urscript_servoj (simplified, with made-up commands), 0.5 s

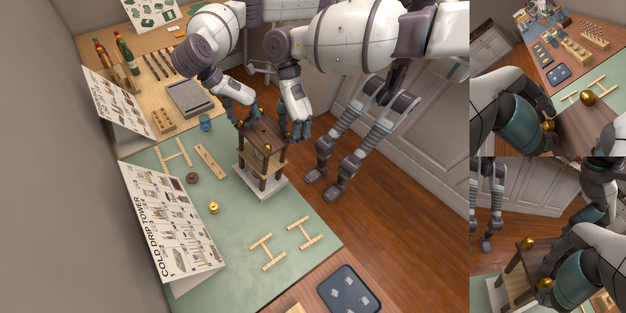R joints 117 31 -84 71 127 -97 -89, 759 -107 332, 1 2 -100, -68 73 1, 24, tips 21 36 154, 34 79 155, 9 81 155. L joints 143 16 -116 100 102 -103 157, 674 28 330, 0 -1 -100, -12 -99 1, 25, tips 21 -35 153, 34 -80 155, 9 -80 154. Torso joints 469. Base. Camera 1063 317 861, -31 -49 -82, -81 58 -4
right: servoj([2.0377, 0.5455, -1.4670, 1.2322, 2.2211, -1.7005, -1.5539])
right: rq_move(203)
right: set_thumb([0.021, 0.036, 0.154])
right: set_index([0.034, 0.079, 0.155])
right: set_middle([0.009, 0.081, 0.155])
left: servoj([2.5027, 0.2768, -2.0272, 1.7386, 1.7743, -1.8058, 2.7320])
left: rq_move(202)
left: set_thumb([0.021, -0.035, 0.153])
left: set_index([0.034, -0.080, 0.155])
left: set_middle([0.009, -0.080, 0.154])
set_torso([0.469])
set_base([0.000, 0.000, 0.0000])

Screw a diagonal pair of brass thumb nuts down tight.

right: servoj([2.0338, 0.5718, -1.4607, 1.2690, 2.2034, -1.6307, -1.4184])
right: rq_move(253)
right: set_thumb([0.023, 0.062, 0.145])
right: set_index([0.032, 0.066, 0.151])
right: set_middle([0.009, 0.067, 0.150])
left: servoj([2.4965, 0.2977, -2.0080, 1.7838, 1.6938, -1.7949, 2.6242])
left: rq_move(251)
left: set_thumb([0.024, -0.060, 0.145])
left: set_index([0.032, -0.067, 0.151])
left: set_middle([0.008, -0.068, 0.149])
